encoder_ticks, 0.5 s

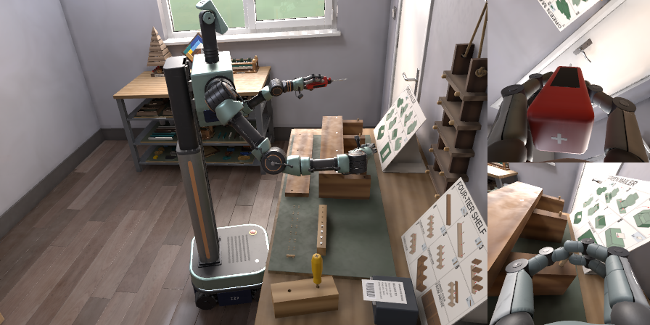R joints 31 22 60 93 -77 -12, 659 -224 944, 41 87 -26, 89 -33 31, 0, tips 0 -8 130, 12 2 128, -12 7 131. L joints -5 14 128 0 -32 -26, 590 270 1086, 100 -2 1, 2 65 -76, 35, tips 0 25 144, 12 -28 147, -12 -27 147. Torso joints 707. Base. Camera 116 -1648 1784, 1 86 -51, 99 -7 -10
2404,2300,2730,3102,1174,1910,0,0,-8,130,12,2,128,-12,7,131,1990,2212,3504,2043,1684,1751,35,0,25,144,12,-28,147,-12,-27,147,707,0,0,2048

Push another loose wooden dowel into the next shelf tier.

2404,2298,2718,3102,1176,1897,0,0,-3,127,12,1,127,-12,-2,125,1990,2211,3506,2043,1682,1751,20,0,-10,126,12,1,137,-12,-1,138,707,0,0,2048
